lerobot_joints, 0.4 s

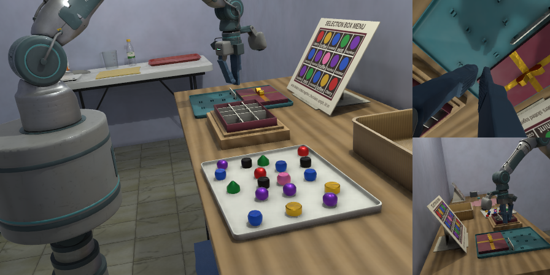R joints -8 45 83 1 52 86, 662 94 95, 0 1 -100, 98 20 0, 8. Torso joints 157. Base. Camera -7 -1086 376, 39 86 -33, 89 -44 -11
{"j1.pos": -8.2, "j2.pos": 44.7, "j3.pos": 83.0, "j4.pos": 0.9, "j5.pos": 51.9, "j6.pos": 86.1, "grip.pos": 9, "t1.pos": 156.7, "forward.pos": 0.0, "left.pos": 0.0, "turn_left.pos": 0.0}

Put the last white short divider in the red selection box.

{"j1.pos": -15.2, "j2.pos": 53.1, "j3.pos": 66.4, "j4.pos": 0.6, "j5.pos": 59.8, "j6.pos": 114.6, "grip.pos": 10, "t1.pos": 156.7, "forward.pos": 0.1, "left.pos": 0.2, "turn_left.pos": 0.0}
